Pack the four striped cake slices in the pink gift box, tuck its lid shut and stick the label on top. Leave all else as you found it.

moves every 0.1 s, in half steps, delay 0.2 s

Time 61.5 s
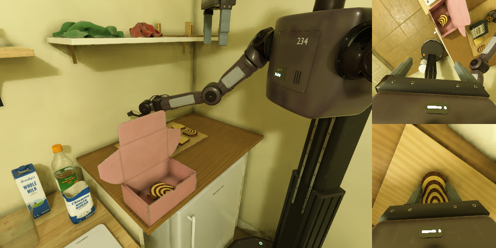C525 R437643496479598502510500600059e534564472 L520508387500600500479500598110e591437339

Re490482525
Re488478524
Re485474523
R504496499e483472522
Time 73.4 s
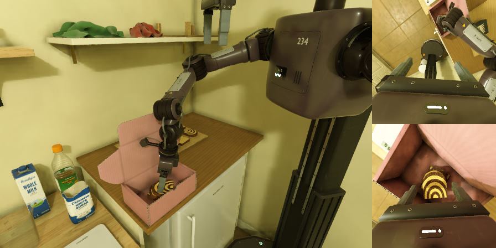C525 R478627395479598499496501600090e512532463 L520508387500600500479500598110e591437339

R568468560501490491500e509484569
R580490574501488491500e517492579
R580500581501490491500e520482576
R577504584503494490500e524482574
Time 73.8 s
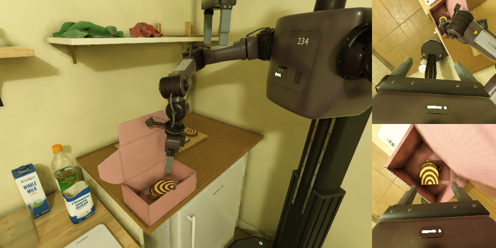C525 R487612402482598498491500600095e512525473 L520508386500600500479500598110e591437339

R570502587502498493500e535488579
R563502592500502496500
R554502595500506496500
R548502597501512497500
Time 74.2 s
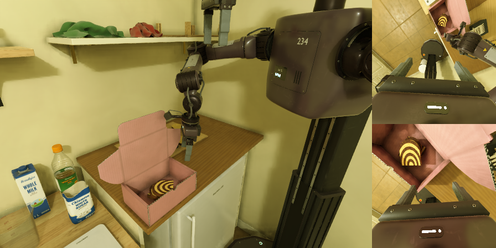C525 R503612421488599498487500599094e518522491 L520508387500600500479500598110e591437339

R541500600502514499500
R532498601500516500500
R524498602500522500500
R513498606502526499500
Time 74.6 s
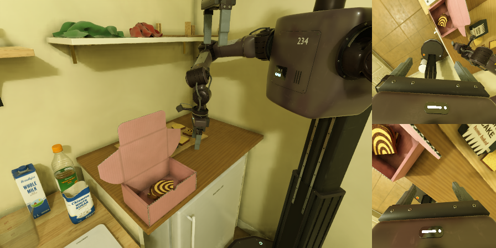C525 R513613443489599499494500600094e533520511 L520508387500600500479500598110e590437339

R502498606502528499500
R495500605500530500500
R491500606500530500500
R491498606500532500500
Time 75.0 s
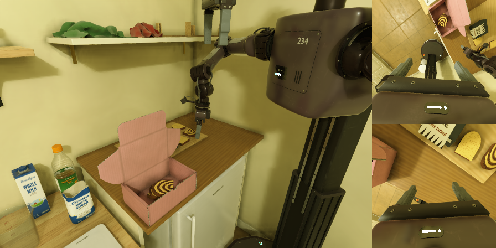C525 R516612466490599501513500599094e554515526 L520508387500600500479500598110e590437339

R491498606500532500500
R490498607500532500500
R490498607501532502500
R491498606503532501500e534498506
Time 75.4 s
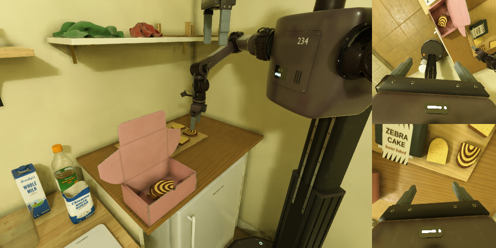C525 R513613490490599503536501593094e571510530 L520508387500600500479500598110e590437339

R491502604502532499500
R492522591500528500500
R496544572500522500500
R498566539500512500500
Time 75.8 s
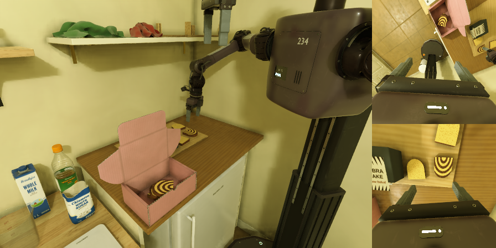C525 R511613514491599506558500582094e579509531 L520508387500600500479500598110e590438339

R501574513
R502548499503500501500
R503514497
hold
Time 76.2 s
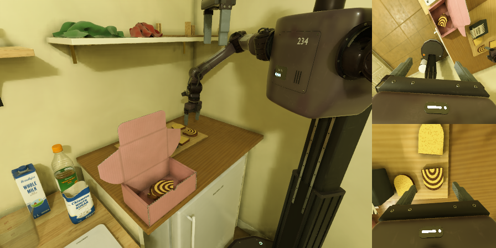C525 R510627525492600506566501575094e573510531 L520508387500600500479500598110e591437339

hold
R504498499
hold
hold
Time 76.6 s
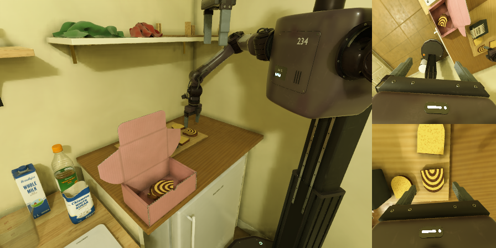C525 R510629524492599507566500575094e572511531 L520508387500600500479500598110e591437339

R500498496
hold
hold
hold
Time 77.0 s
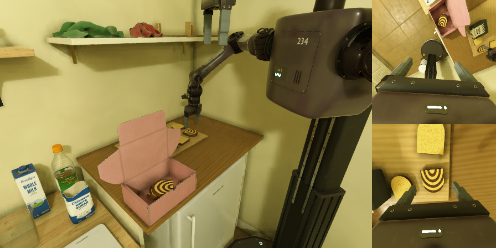C525 R510629524492599507566500575094e571511531 L520508387500600500479500598110e591437339

hold
R496530501500498500500
R492560501
R495562498500498500500
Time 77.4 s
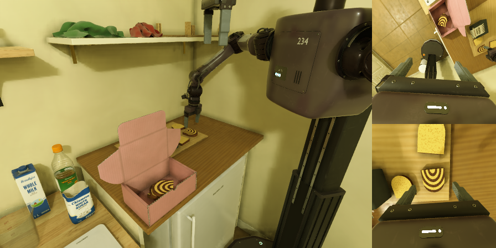C525 R510629524492599507566500575094e571511531 L520508387500600500479500598110e591437339

R499550498
R501532497
R506514498
R506502498
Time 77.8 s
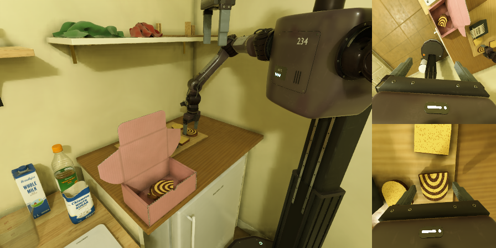C525 R508642524492599507565500576094e562515528 L520508387500600500479500598110e590437339

hold
hold
R500498500500500500466
hold
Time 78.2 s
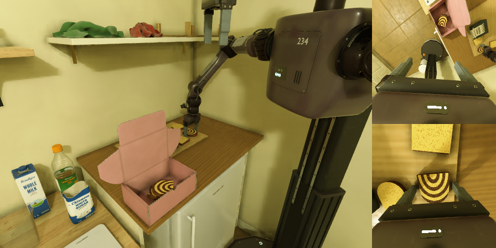C525 R509644524492599507565500576094e561516528 L520507387500600500479500598110e591437339

hold
hold
hold
hold
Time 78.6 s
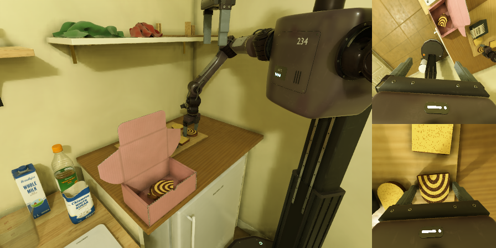C525 R508644524492599507565500576094e561516528 L520508387500600500479500598110e591437339

hold
R501498497500500500497
hold
hold
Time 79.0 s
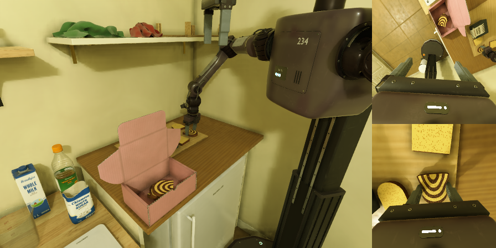C525 R508644524492599507565500576061e561516528 L520508387500600500479500598110e591437339

hold
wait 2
R502484499
R502464499
R504432499
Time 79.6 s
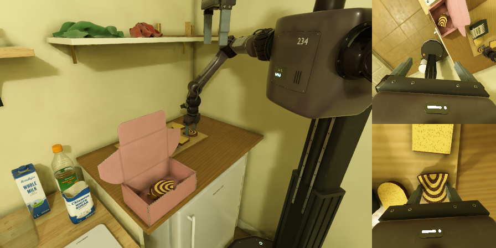C525 R508644524492599507565500576059e561516528 L520508387500600500479500598110e591437339

R506404498
R504390499
R505396490500496500503e553484510
R509422456500488500500e534496504
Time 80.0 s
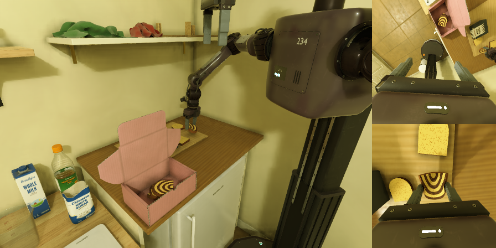C525 R508630524492599507565500576058e570511530 L520508387500600500479500598110e591437339

R510452421500478500500e511502502
R513476401499472498500
R514492392499470498497
R517500388500468500500
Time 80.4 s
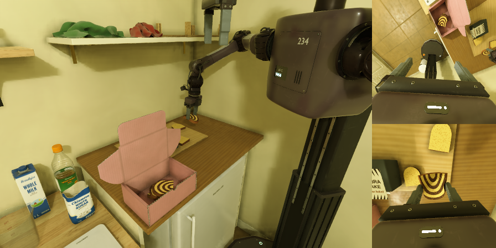C525 R509613515491599506558501582062e578509531 L520507387500600500479500598110e591437339

R518500390500468500500
R518500390500468500500
R516500391500470500500
R516498391500470500500
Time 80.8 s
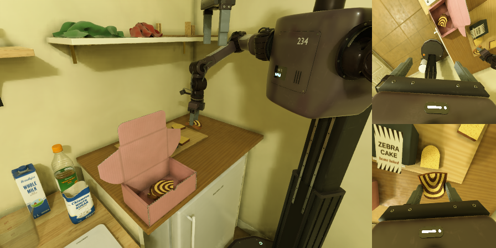C525 R512612492490599504537500593059e571511531 L520508387500600500479500598110e590437339

R513498390500470500500
R510500391500470500500e409522458
R503500390500472500500e402520450
R493498391500476500500e400520435
